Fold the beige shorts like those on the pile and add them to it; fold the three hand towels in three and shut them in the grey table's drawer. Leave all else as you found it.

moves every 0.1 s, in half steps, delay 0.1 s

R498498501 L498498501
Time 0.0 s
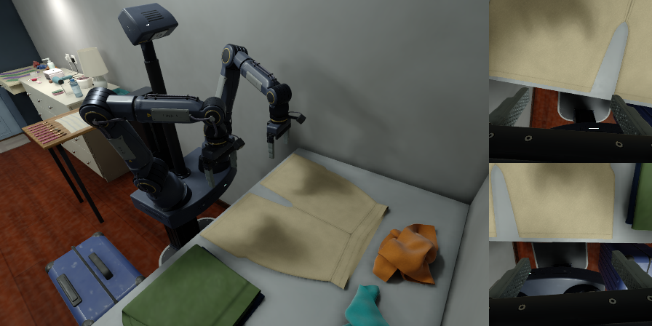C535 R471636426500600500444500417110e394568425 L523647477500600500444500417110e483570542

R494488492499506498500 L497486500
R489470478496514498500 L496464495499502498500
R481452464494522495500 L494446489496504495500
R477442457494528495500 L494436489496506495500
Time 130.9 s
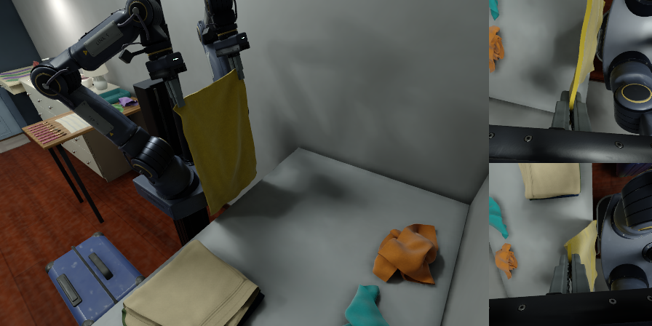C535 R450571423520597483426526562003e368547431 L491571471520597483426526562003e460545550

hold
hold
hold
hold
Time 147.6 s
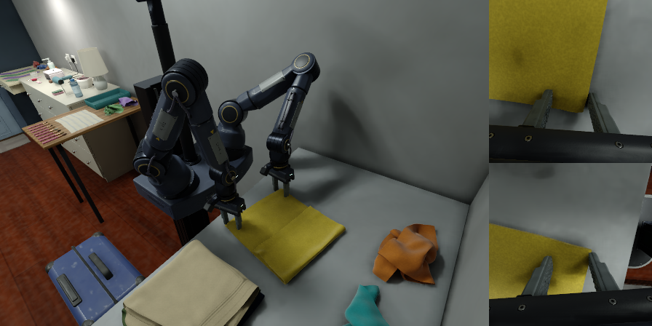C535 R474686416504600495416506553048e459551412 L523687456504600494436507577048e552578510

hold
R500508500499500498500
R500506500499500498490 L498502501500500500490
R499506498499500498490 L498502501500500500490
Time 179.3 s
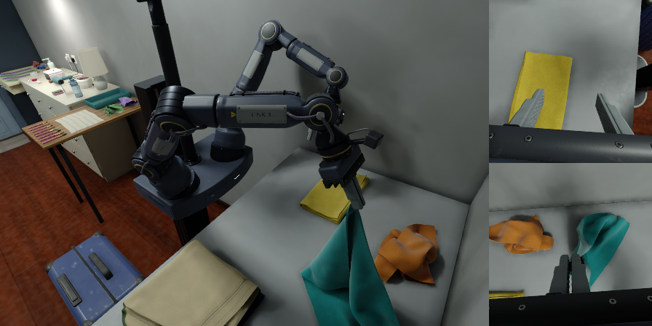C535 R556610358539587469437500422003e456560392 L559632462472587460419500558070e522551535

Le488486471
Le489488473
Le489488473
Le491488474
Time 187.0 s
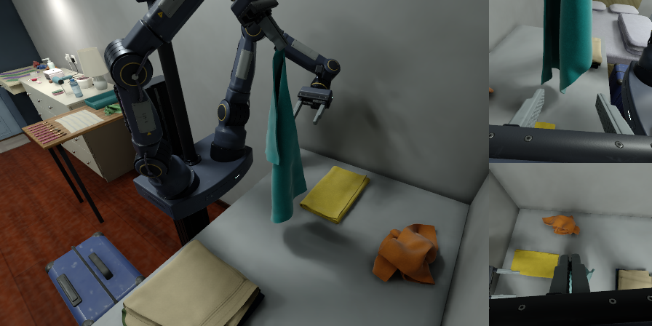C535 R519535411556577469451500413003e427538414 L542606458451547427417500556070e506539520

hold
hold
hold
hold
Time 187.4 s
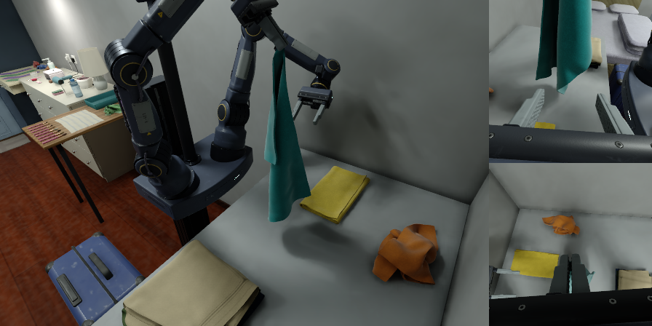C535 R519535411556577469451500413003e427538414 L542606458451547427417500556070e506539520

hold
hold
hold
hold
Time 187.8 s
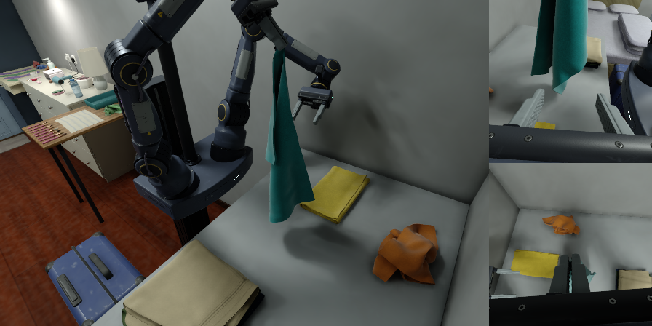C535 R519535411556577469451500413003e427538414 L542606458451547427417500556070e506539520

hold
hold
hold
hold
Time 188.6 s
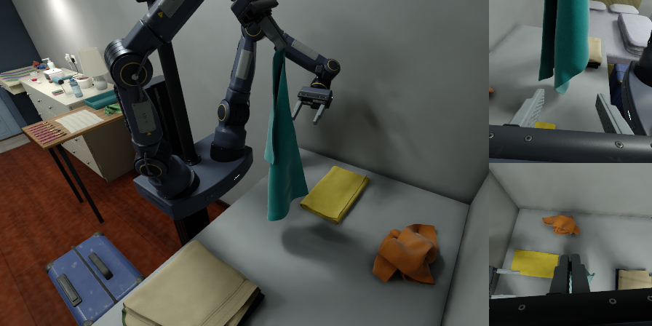C535 R519535411556577469451500413003e427538414 L542606458451547427417500556070e506539520

hold
hold
hold
hold
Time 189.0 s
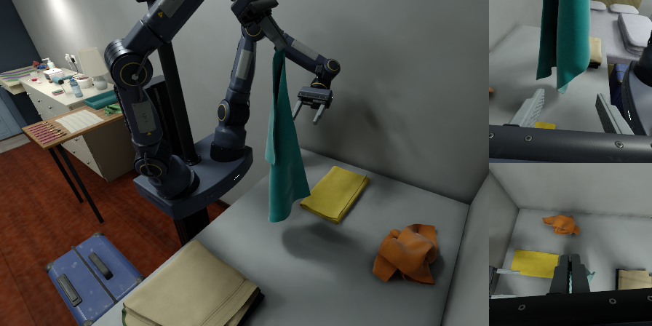C535 R519535411556577469451500413003e427538414 L542606458451547427417500556070e506539520

hold
hold
hold
hold
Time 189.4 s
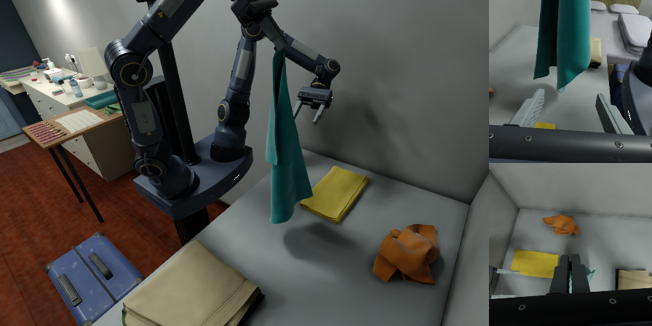C535 R519535411556577469451500413003e427538414 L542606458451547427417500556070e506539520

hold
hold
hold
hold
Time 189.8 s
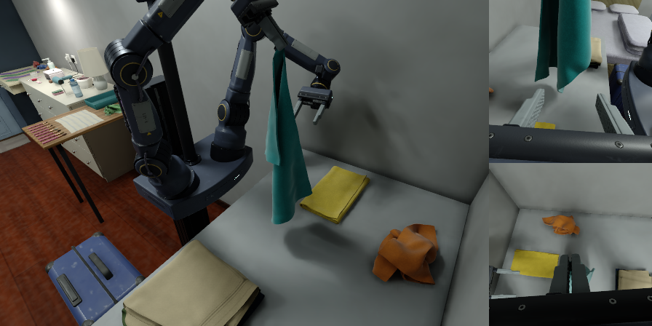C535 R519535411556577469451500413003e427538414 L542606458451547427417500556070e506539520

hold
hold
hold
hold
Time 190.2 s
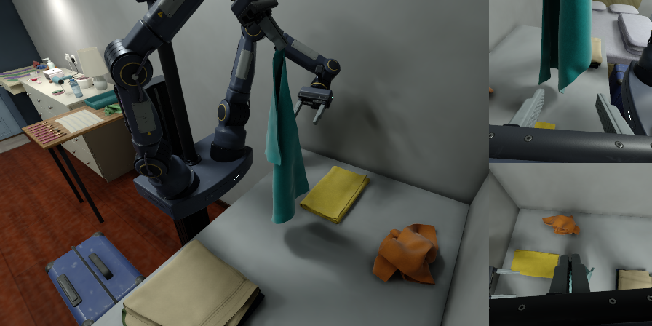C535 R519535411556577469451500413003e427538414 L542606458451547427417500556070e506539520

hold
hold
hold
R498500501505506496500
R503500500510510493500
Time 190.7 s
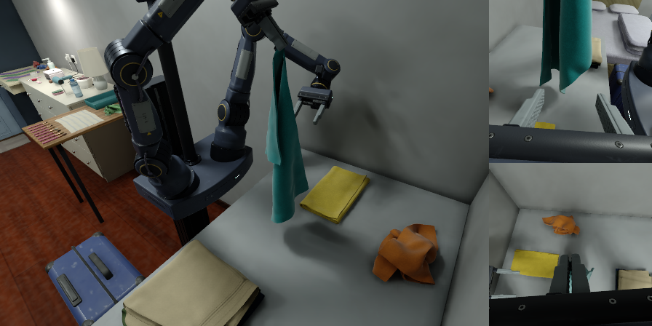C535 R519535411556577469451500413003e427538414 L542606458451547427417500556070e506539520

R506500501512512493500
R506500501514514495500
R507500502515516494500
R507500502516516491500
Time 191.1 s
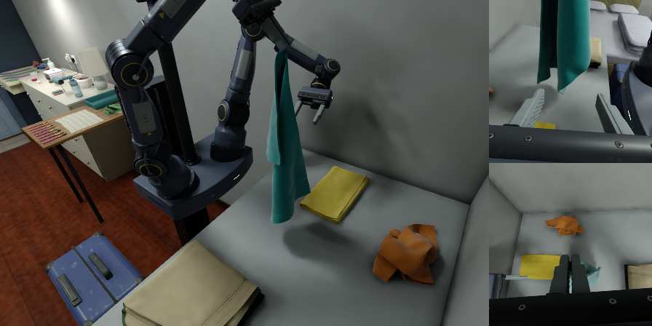C535 R521536411556577471443511419003e428538414 L542606458451547427417500556070e506539520

R507500502516516491500
R506502501517518492500
R508502501518518491500
R511500502520518490500
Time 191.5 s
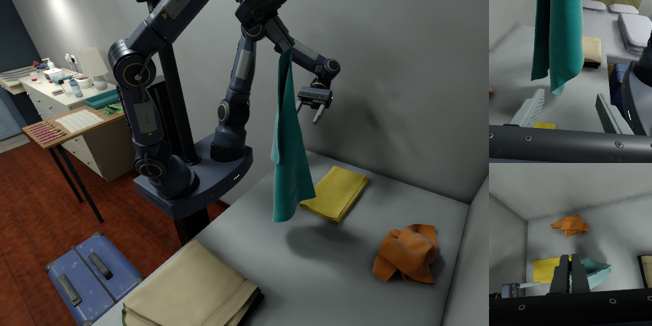C535 R523536411557577473434524429003e429539414 L542606458451547427417500556070e506539520

R511500502520520490500
R510500503520520490500
R510500503520520490500
R510500500520522490500
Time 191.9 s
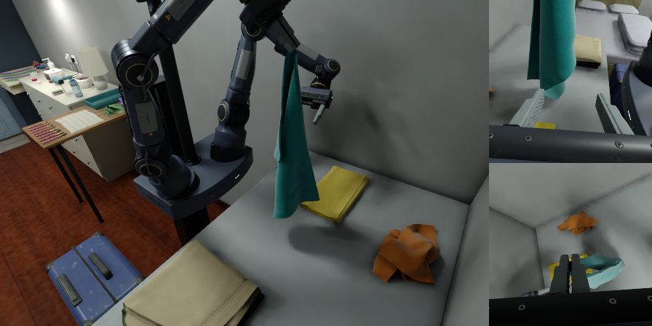C535 R526536412559577475428537441003e430539414 L542606458451547427417500556070e506539520

R511502502522522489500
R512502503522522489500
R511500502522522489500
R511500502522522489500
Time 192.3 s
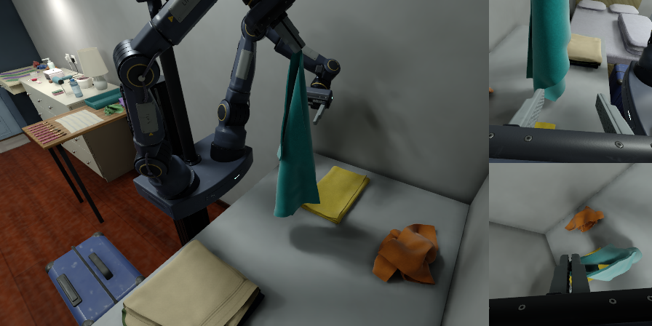C535 R529537412561576478423551463003e432539414 L542606458451547427417500556070e506539520

R511500502523522487500
R511500502522522489500
R511500502522522489500
R511500502522522489500
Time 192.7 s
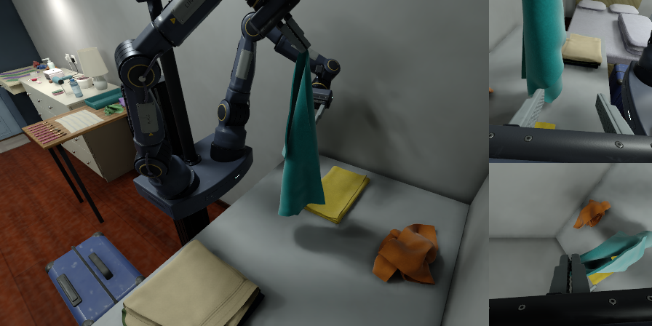C535 R533537412564574480423562485003e432539414 L542606458451547427417500556070e506539520

R511502502523522490500
R511500502523522490500
R511500502522520489500
R510500500520520490500
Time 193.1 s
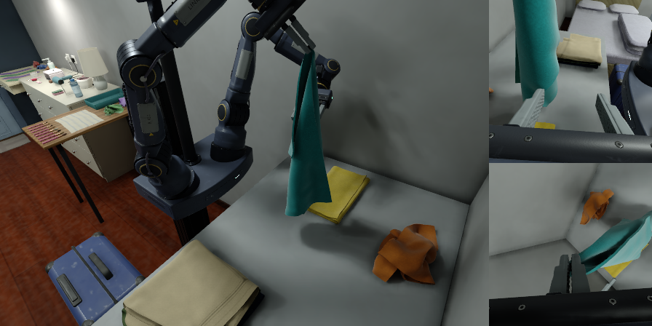C535 R536538412566573482427568508003e433539415 L542606458451547427417500556070e506539520

R510500500520520490500
R511500502520520490500
R508500501517520490500
R508500501516518491500
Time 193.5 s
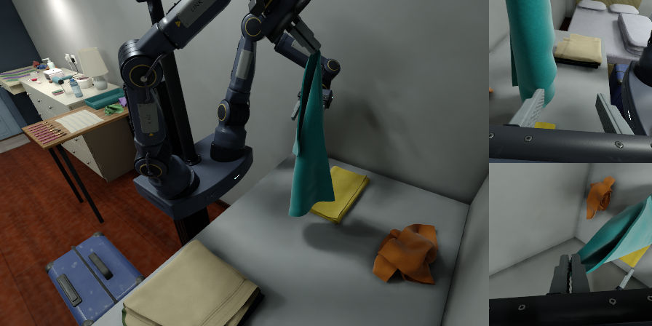C535 R539538412568571482435570529003e433539415 L542606458451547427417500556070e506539520

R507498502517516492500
R507498502517514492500
R507500500516516491500
R504500499514514492500
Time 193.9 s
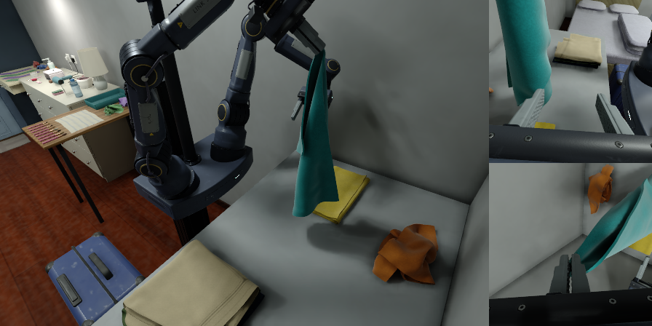C535 R541539413570569482443569545003e434539415 L542606458451547427417500556070e506539520

R506498501512512493500
R504498499511512494500
R501498502508508497500
R497498500
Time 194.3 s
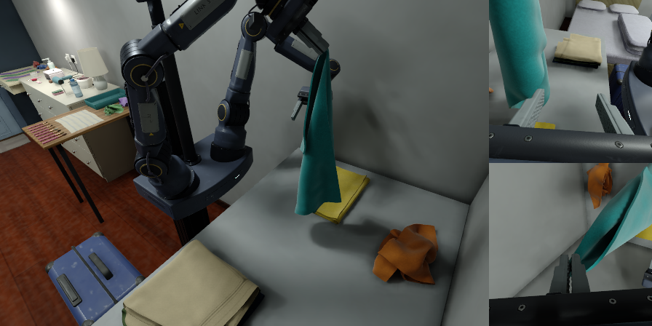C535 R543539413571568482450567555003e434539415 L542606458451547427417500556070e506539520

hold
hold
hold
hold
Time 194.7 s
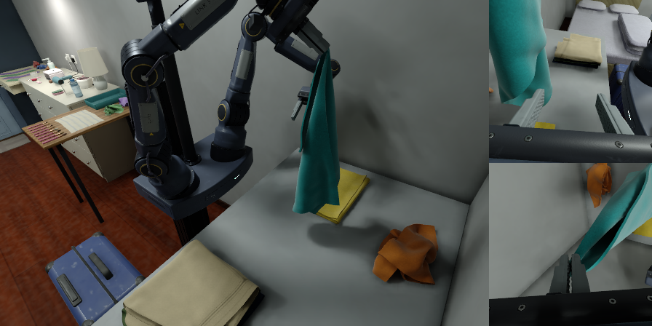C535 R543539413571568482451567556003e434539416 L542606458451547427417500556070e506539520

hold
hold
hold
hold
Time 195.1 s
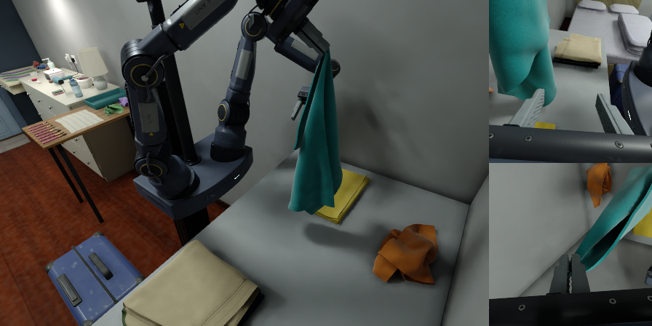C535 R543539413571568482451567556003e434539415 L542606458451547427417500556070e506539520

hold
hold
hold
hold
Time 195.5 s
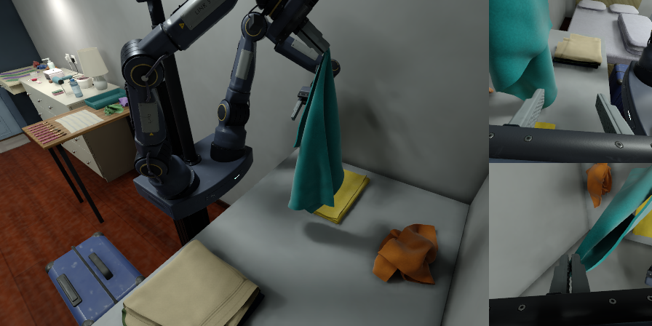C535 R543539413571568482451567556003e434539415 L542606458451547427417500556070e506539520

hold
hold
hold
hold
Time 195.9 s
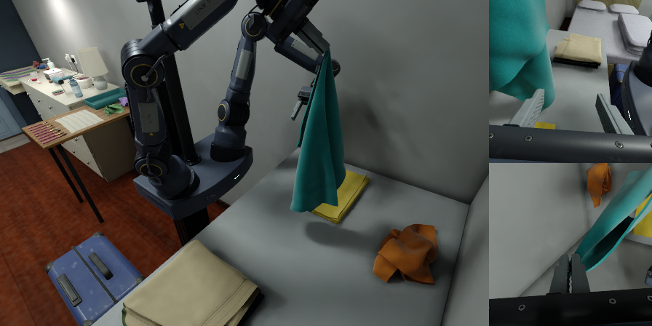C535 R543539413571568482451567556003e434539415 L542606458451547427417500556070e506539520

hold
hold
hold
hold
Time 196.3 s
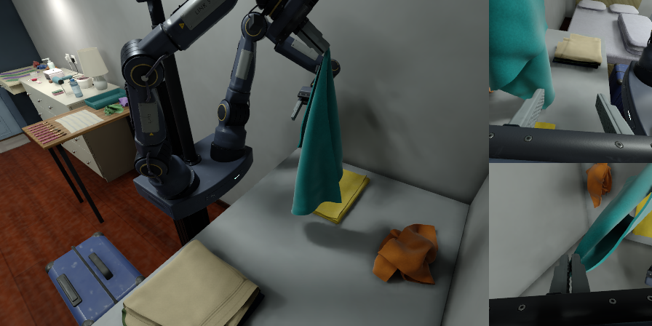C535 R543539413571568482451567556003e434539415 L542606458451547427417500556070e506539520

hold
hold
hold
hold
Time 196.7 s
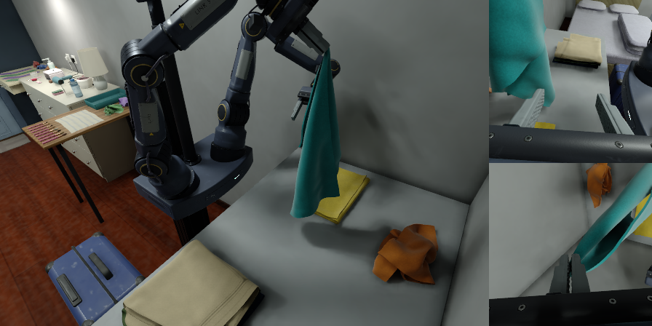C535 R543539413571568482451567556003e434539415 L542606458451547427417500556070e506539520

hold
hold
hold
hold
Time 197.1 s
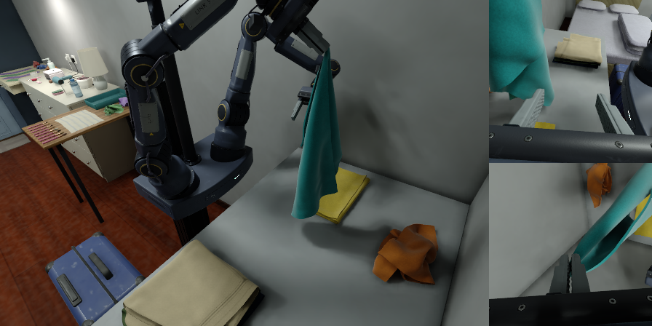C535 R543539413571568482451567556003e434539415 L542606458451547427417500556070e506539520

hold
hold
hold
hold
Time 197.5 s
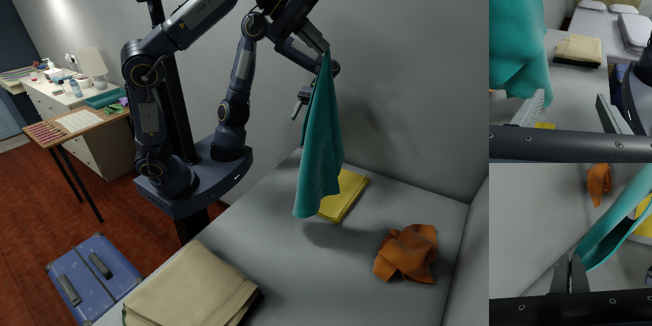C535 R543539413571568482451567556003e434539415 L542606458451547427417500556070e506539520

hold
hold
hold
hold
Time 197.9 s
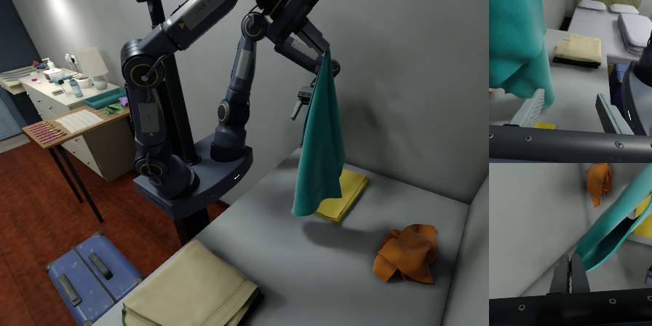C535 R543539413571568482451567556003e434539415 L542606458451547427417500556070e506539520

hold
hold
hold
hold
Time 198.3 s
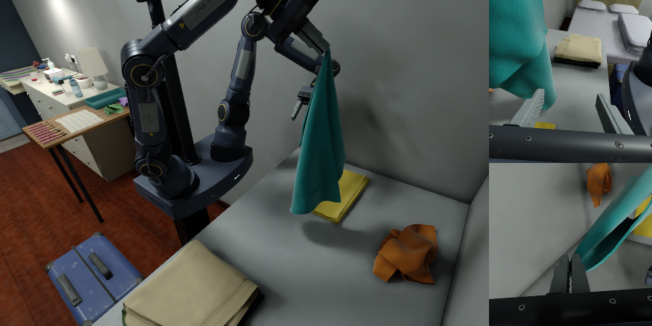C535 R543539413571568482451567556003e434539415 L542606458451547427417500556070e506539520

hold
hold
hold
hold
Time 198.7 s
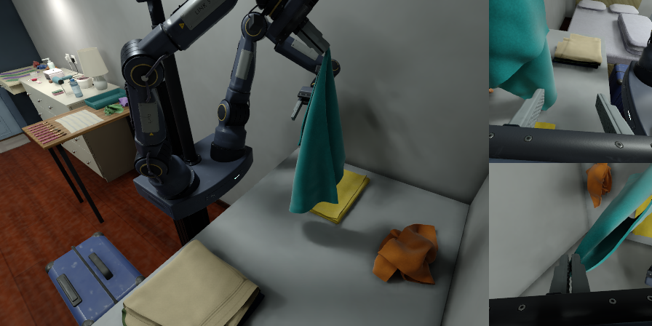C535 R543539413571568482451567556003e434539415 L542606458451547427417500556070e506539520

hold
hold
hold
hold
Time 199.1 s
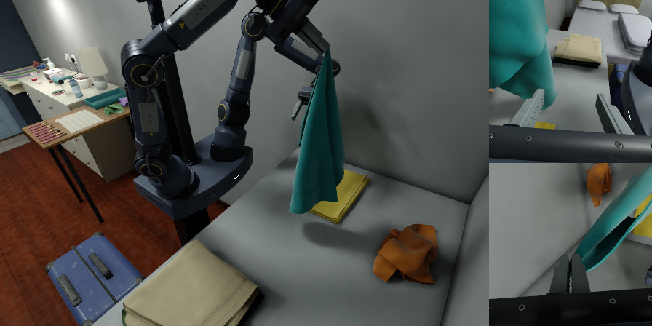C535 R543539413571568482451567556003e434539415 L542606458451547427417500556070e506539520

hold
hold
hold
hold
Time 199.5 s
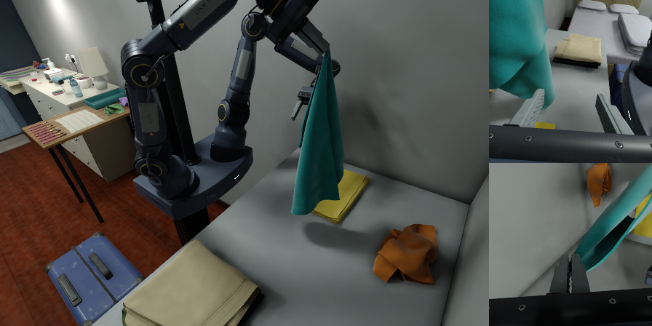C535 R543539413571568482451567556003e434539415 L542606458451547427417500556070e506539520

hold
hold
hold
hold
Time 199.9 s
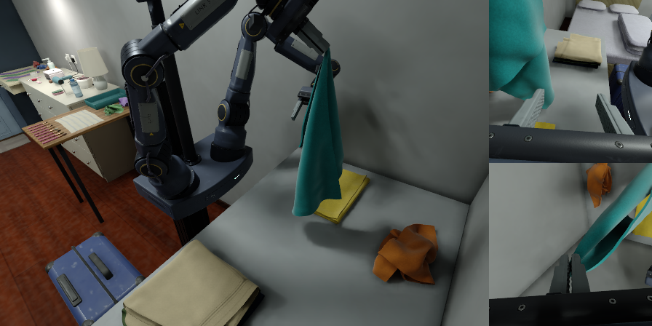C535 R543539413571568482451567556003e434539415 L542606458451547427417500556070e506539520

hold
hold
hold
hold
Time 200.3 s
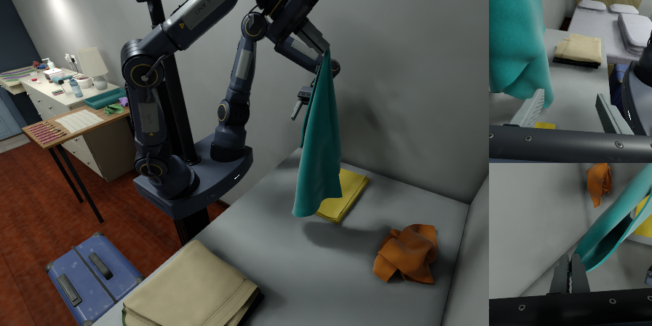C535 R543539413571568482451567556003e434539415 L542606458451547427417500556070e506539520

hold
hold
hold
hold
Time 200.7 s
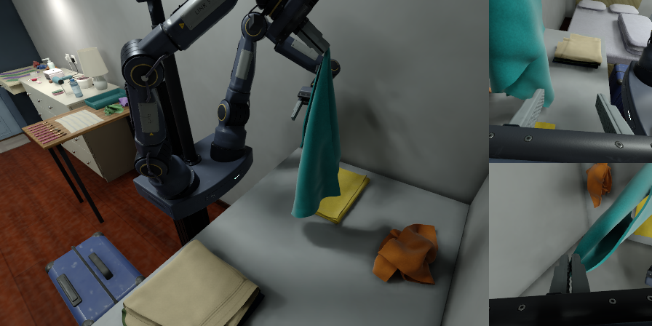C535 R543539413571568482451567556003e434539415 L542606458451547427417500556070e506539520

hold
hold
hold
hold
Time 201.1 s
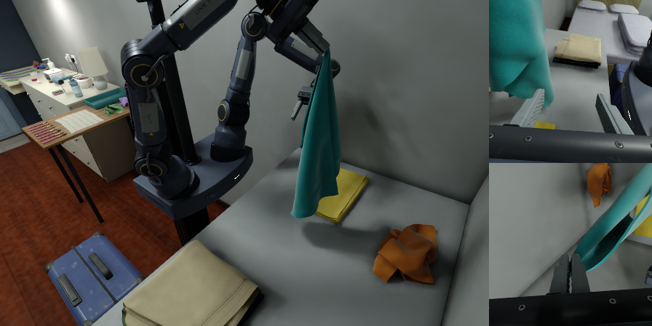C535 R543539413571568482451567556003e434539415 L542606458451547427417500556070e506539520

hold
hold
hold
hold
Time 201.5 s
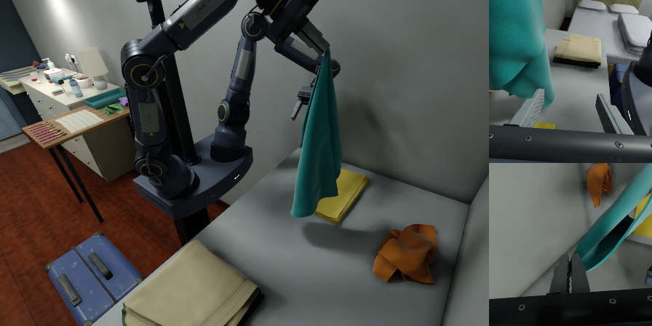C535 R543539413571568482451567556003e434539415 L542606458451547427417500556070e506539520

hold
hold
hold
hold
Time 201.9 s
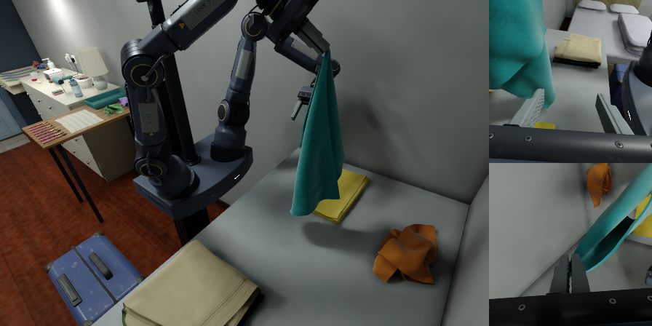C535 R543539413571568482451567556003e434539415 L542606458451547427417500556070e506539520

hold
hold
hold
hold
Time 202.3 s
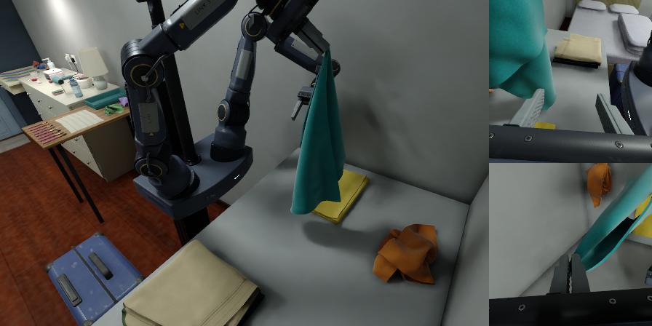C535 R543539413571568482451567556003e434539415 L542606458451547427417500556070e506539520

hold
hold
hold
hold
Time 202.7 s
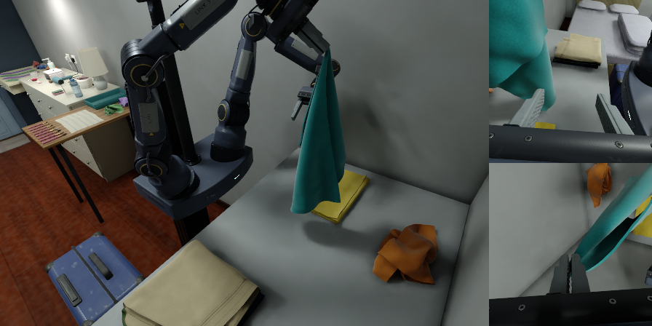C535 R543539413571568482451567556003e434539415 L542606458451547427417500556070e506539520

hold
hold
hold
hold
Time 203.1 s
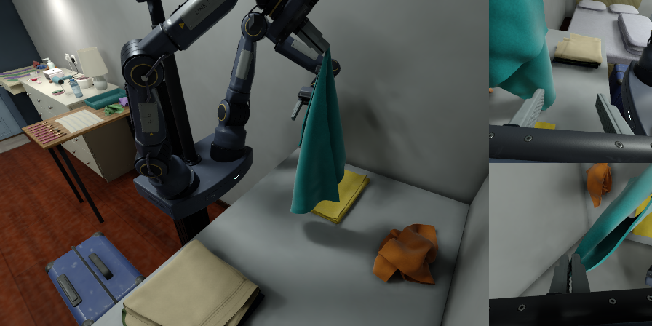C535 R543539413571568482451567556003e434539415 L542606458451547427417500556070e506539520

hold
hold
hold
hold
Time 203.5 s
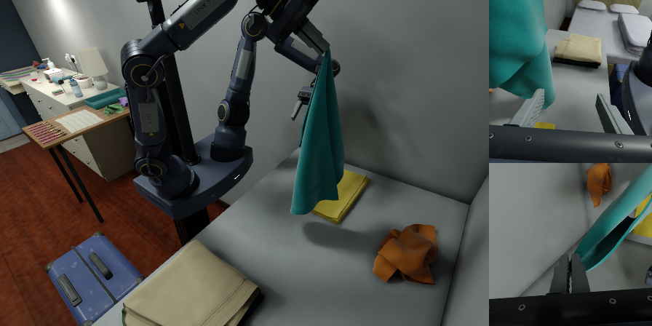C535 R543539413571568482451567556003e434539415 L542606458451547427417500556070e506539520

hold
hold
hold
hold
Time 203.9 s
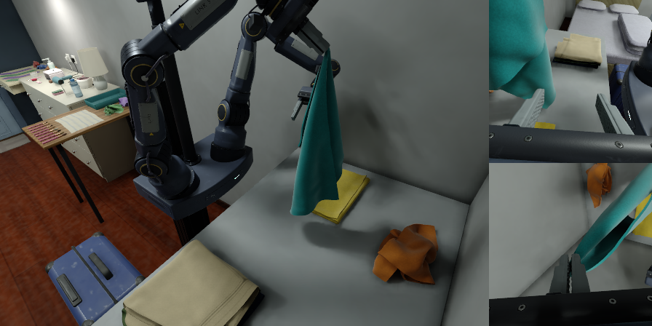C535 R543539413571568482451567556003e434539415 L542606458451547427417500556070e506539520

hold
hold
hold
hold
